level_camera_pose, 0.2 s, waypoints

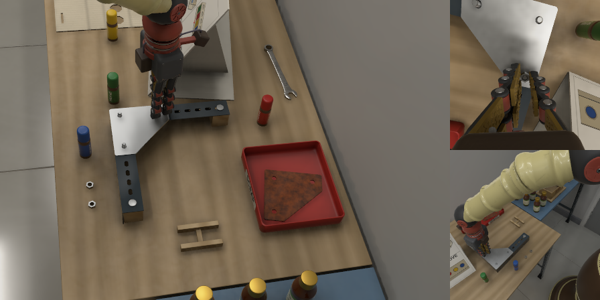R -28 1010 861, -1 100 0, -46 0 89, 12. Camera 1079, 9 80 60, 99 -11 0
R493752465499600500454500589012

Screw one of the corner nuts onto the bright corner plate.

R493753465500600501496499600000
